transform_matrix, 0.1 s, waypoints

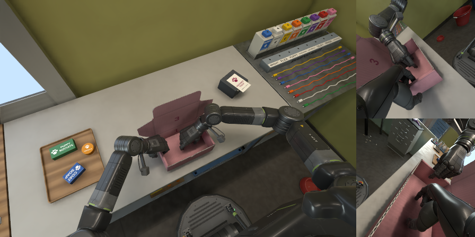R 459 17 17, -1 0 -100, 0 100 0, 36, tips 15 11 124, 15 79 125, 6 44 74, -10 40 66, -21 39 60. L 469 160 55, 1 -1 -100, 0 100 -1, 12, tips 15 -27 123, 17 -63 123, 7 -45 66, -10 -43 57, -22 -42 52. Base. Camera 204 241 859, 42 -26 -87, -46 -89 4
right matrix: -1.000 -0.003 -0.007 0.459 -0.003 1.000 0.002 0.017 0.007 0.002 -1.000 0.017; gripper: 0.036; thumb: 0.015 0.011 0.124; index: 0.015 0.079 0.125; middle: 0.006 0.044 0.074; ring: -0.010 0.040 0.066; little: -0.021 0.039 0.060
left matrix: -1.000 -0.002 0.015 0.469 -0.002 1.000 -0.007 0.160 -0.015 -0.007 -1.000 0.055; gripper: 0.012; thumb: 0.015 -0.027 0.123; index: 0.017 -0.063 0.123; middle: 0.007 -0.045 0.066; ring: -0.010 -0.043 0.057; little: -0.022 -0.042 0.052
base: 0.000 0.000 0.000

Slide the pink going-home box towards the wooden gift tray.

right matrix: -1.000 -0.005 -0.005 0.458 -0.005 1.000 -0.006 0.088 0.005 -0.006 -1.000 0.014; gripper: 0.037; thumb: 0.016 0.012 0.125; index: 0.015 0.085 0.126
left matrix: -1.000 -0.002 0.000 0.469 -0.002 1.000 0.004 0.233 0.000 0.004 -1.000 0.048; gripper: 0.009; thumb: 0.015 -0.028 0.123; index: 0.018 -0.057 0.122; middle: 0.005 -0.045 0.068; ring: -0.010 -0.043 0.056
